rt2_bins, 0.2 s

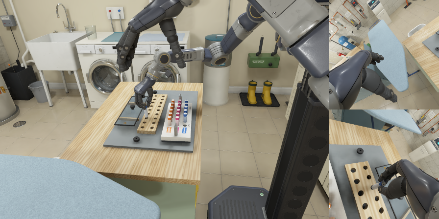R 575 -99 100, 0 0 -100, 77 64 0, 8, tips 15 34 124, 24 57 126, 7 58 126, -10 40 62, -21 40 56. L 420 362 471, 0 0 -100, -100 0 0, 96, tips 15 12 123, 21 -106 124, 4 -106 125, -13 -107 122, -28 -104 102. Base. Camera 321 816 627, 15 -85 -50, -99 -15 -5

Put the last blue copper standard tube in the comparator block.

0 123 130 159 128 128 135 255 129 129 128 128 128 128 127 127 127 128 128 127 128 128 127 128 128 128 128 128 128 0 128 128 128 128 128 128 128 128 128 128 128 128 128 128 128 128 128 128
